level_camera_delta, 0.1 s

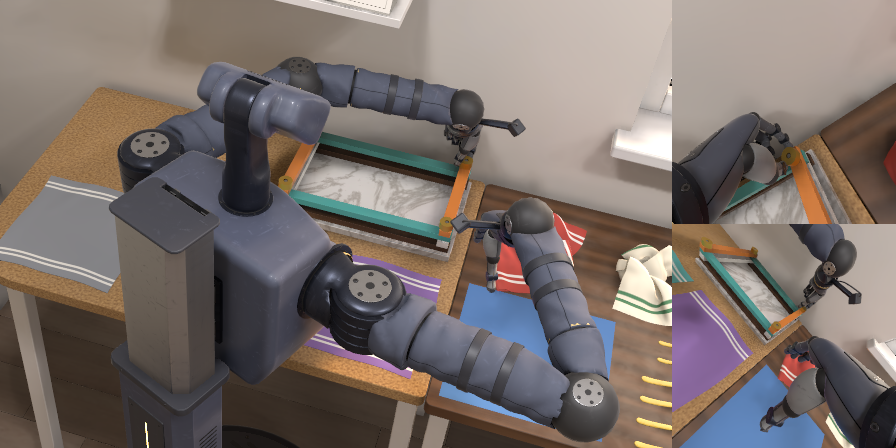R 359 1213 1207, 0 100 0, -4 0 100, 96, tips 15 -12 123, 21 106 124, 4 106 125, -13 107 122, -28 104 102. L 366 1276 1561, 0 100 0, -28 0 -96, 2, tips 3 -36 123, 23 -61 125, 7 -45 70, -10 -41 62, -22 -41 56. Base. Camera 2144, 5 69 72, 100 -8 0

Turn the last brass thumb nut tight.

R500500500 L502500497500501500498t506485497i499517494m500500500r500500499l500500500
